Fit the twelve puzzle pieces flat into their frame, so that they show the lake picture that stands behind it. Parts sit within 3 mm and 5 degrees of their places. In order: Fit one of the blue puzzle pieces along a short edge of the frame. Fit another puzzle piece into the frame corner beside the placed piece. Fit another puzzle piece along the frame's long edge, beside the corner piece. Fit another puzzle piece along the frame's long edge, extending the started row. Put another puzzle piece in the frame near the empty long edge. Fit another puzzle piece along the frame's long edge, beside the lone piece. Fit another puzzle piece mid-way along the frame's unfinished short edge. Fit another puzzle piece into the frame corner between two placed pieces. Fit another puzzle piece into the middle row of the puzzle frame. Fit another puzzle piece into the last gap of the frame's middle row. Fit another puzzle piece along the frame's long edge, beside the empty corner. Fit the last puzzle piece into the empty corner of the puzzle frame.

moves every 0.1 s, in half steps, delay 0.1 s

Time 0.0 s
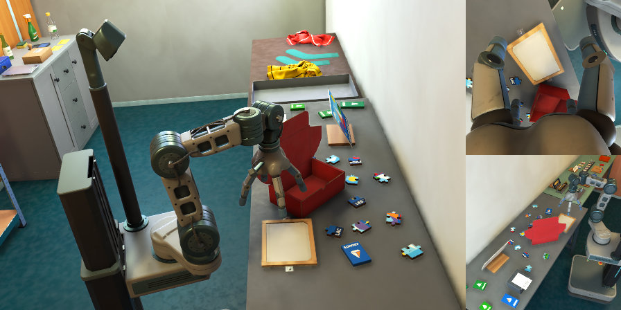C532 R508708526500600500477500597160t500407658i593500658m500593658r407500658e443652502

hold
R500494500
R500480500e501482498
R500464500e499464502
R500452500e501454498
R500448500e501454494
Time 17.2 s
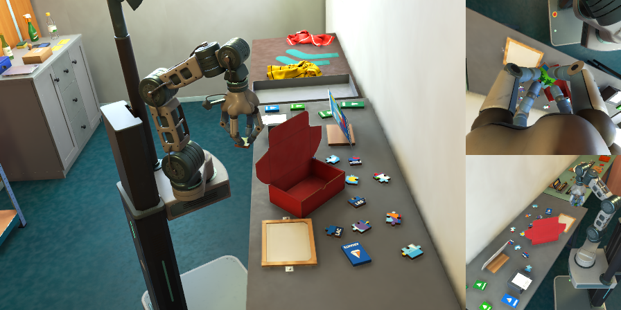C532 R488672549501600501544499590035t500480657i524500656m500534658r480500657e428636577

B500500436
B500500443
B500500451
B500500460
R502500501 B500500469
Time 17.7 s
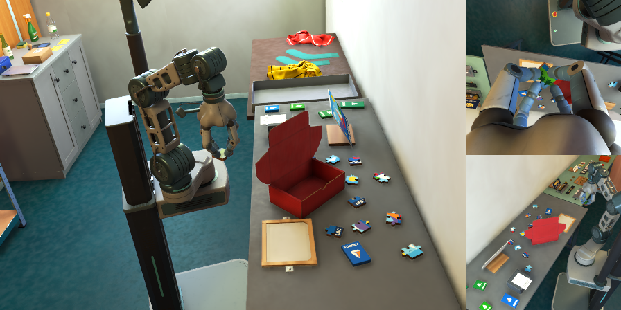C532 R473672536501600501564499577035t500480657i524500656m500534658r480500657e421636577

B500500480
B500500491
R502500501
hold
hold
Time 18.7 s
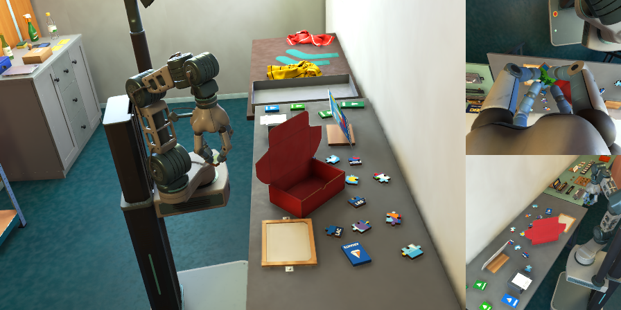C532 R469674533501600501568499574035t500480657i524500656m500534658r480500657e419636577

R548568477500480500500
R558582471498476499500
R547564475498480499500e548502489
R525536486498488499500e561506516
R514520498e559508535
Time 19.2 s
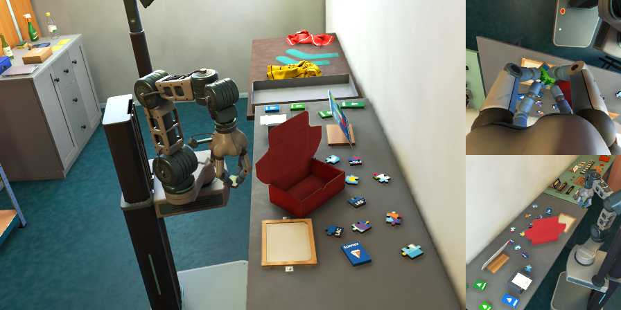C532 R481690527501600501554499584035t500480657i524500656m500534658r480500657e427636573

R505516503499498502500e541508530
Re519504515
hold
hold
hold
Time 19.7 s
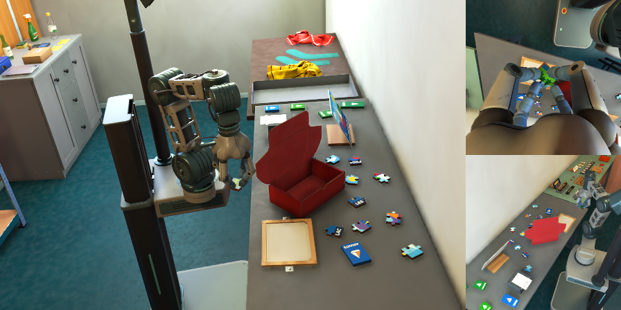C532 R482693527500600501553499585035t500480657i524500656m500534658r480500657e436637579

hold
hold
R505506498499498502500
R511514497498496504500e519502503
R522532491497490505500e537502515
R537550485496486507500
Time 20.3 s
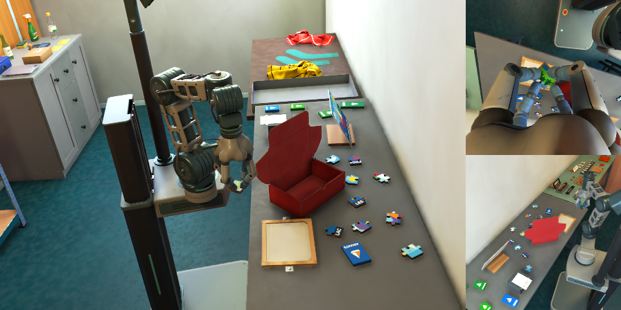C532 R483695526499600500551501586035t500480657i524500656m500534658r480500657e438637579

R551574475495480506500
R561592469496472503500
R568600468498470499500
R571602467502470496500
R569604466504470493500
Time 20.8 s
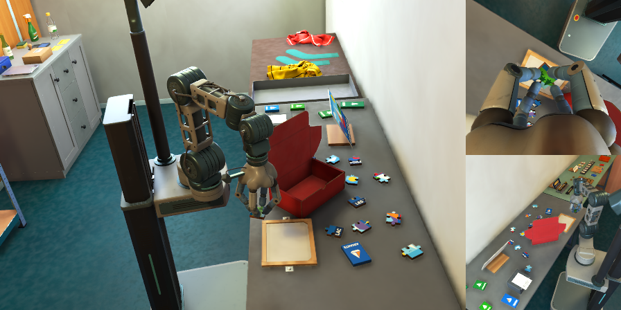C532 R498717519495600497530504595035t500480657i524500656m500534658r480500657e451636573

R569604466504470493500
R560596471503474495500
R550584477501478494500
R533566484500486496500
R516550490499494497500
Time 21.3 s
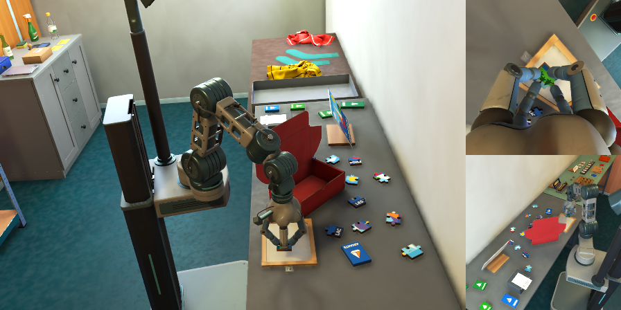C532 R515744511499600501507499600035t500480657i524500656m500534658r480500657e472640554

R506530497498496499500
R501514498498498499500
hold
R500500500
hold
hold
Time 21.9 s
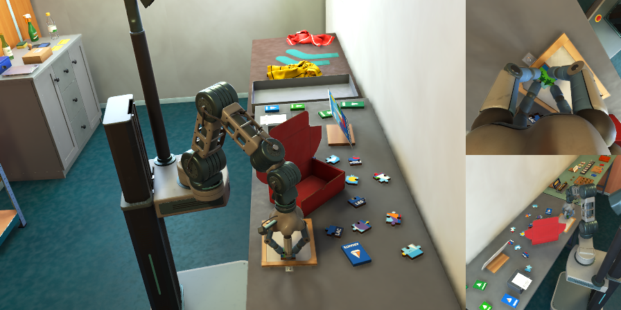C532 R516748510500600500505500600035t500480657i524500656m500534658r480500657e474642552

R502504505
R503506508500498500500
R503510508
R501512503
R501510498
R499506497
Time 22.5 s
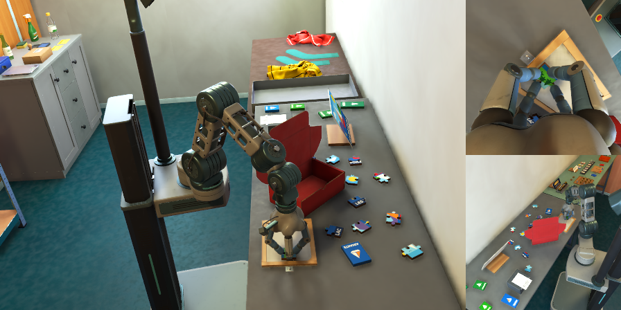C532 R516750512500600500504500600035t500480657i524500656m500534658r480500657e475642552

hold
R500502500
hold
hold
Rt500504498r506500497
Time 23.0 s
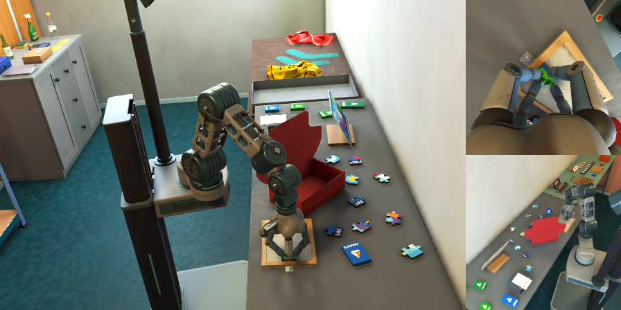C532 R516751511500600500504500600035t500480657i524500656m500534658r480500657e475642551

R500498500t500499499i501500500m500495498r501500498
Rt500489500i509500501m500500499r490500500
Rt500485500i514500502m500504500r483500501
Rt500484500m500506500r482500501
Ri508500501m500505501
Rt500495500r495500500
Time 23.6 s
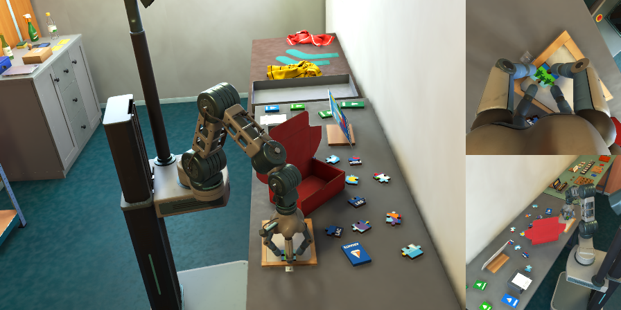C532 R516751511500600500504500600051t500466657i535500657m500536657r467500658e475642551

hold
hold
hold
R500496500
R500488500
R504480502
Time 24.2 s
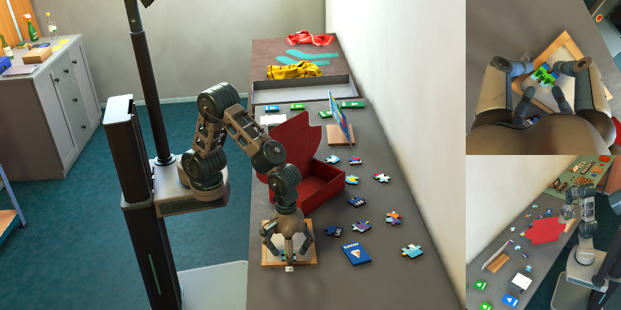C532 R516750511500600500504500600058t500461657i538500658m500538658r462500658e475642552

R518474514500506500500
R540468527500512500500
R567470548500520500500
R588480564500528500500
R600492568500530500500
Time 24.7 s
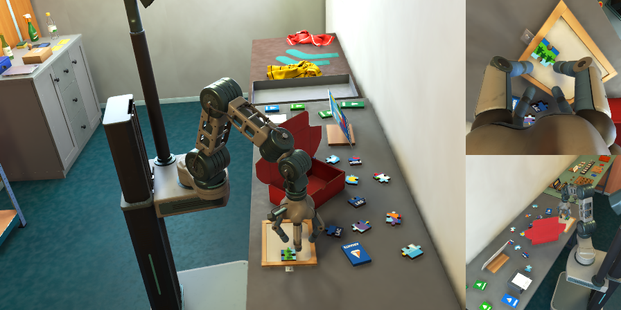C532 R529743521500600500519500598058t500461657i538500658m500538658r462500658e480641558

R598502567502528501500
R590512560500524500500
R578518550500522500500
R558522537501516498500
R535522523501510498500
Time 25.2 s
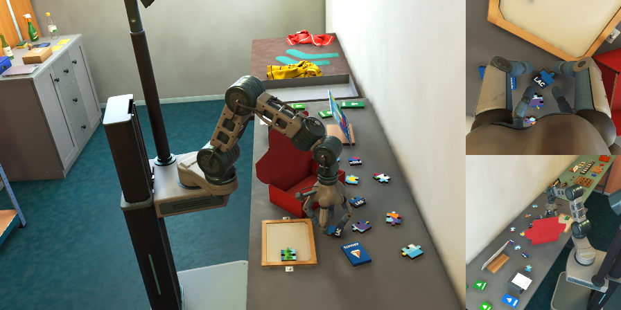C532 R551745534499600500539500592058t500461657i538500658m500538658r462500658e494644563

R517514511
R507506504
R502502501
R500500500500500500500
hold
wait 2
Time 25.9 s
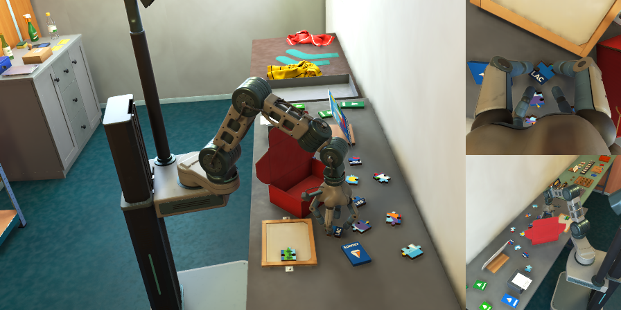C532 R554748537500600500542500591058t500461657i538500658m500538658r462500658e499645564

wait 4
R500512500t500504501i494500500m500494500r505500500
R500524500500498500500
R500526500t500504500r505500500
R500518500t500503499i496500499m500496499r504500499
R500510500t500508497i489500496m500489496r511500496
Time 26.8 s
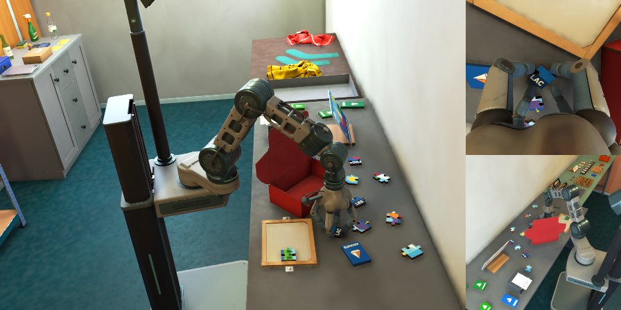C532 R554752537500600500541500591049t500465658i533500658m500533658r467500657e500647563

Rt500503500i496500499m500496499r504500499
Rt500504499i492500498m500493498r507500498
Rt500498501i505500502m500505502r496500502
Rt500503501i504500502m500499502
Rm500499502
hold
